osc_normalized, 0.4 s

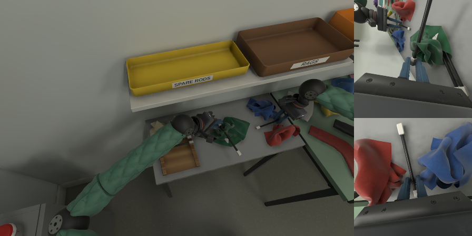R 737 -362 17, -3 21 -98, 99 14 0, 16. L 745 -31 95, 18 -83 -53, -11 52 -85, 15. Base. Camera 417 211 748, 52 -9 -85, -21 -98 -3

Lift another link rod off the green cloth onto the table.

[0.000, 0.006, 0.119, 0.000, 0.000, 0.000, 0.71, 0.000, 0.000, 0.000, 0.000, 0.000, 0.000, 0.86, 0.000, 0.000, 0.000]
